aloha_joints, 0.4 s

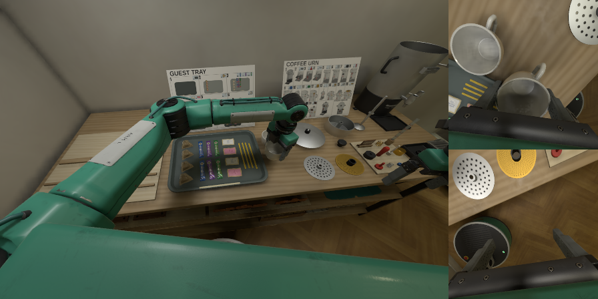R joints 72 98 -66 124 -85 94 -154, 379 -506 172, -1 0 -100, 0 -100 0, 110. L joints 82 -5 -87 76 81 -91 23, 545 -169 76, -1 1 -100, -84 -54 0, 80. Torso joints 498. Base. Camera 130 4 564, 63 6 -77, 9 -100 0
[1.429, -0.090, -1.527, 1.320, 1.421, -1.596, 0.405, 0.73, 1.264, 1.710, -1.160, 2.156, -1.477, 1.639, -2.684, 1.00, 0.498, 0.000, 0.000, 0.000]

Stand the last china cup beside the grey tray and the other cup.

[1.385, -0.151, -1.561, 1.244, 1.386, -1.546, 0.403, 0.64, 1.265, 1.710, -1.159, 2.156, -1.476, 1.641, -2.684, 1.00, 0.497, 0.000, 0.000, 0.000]
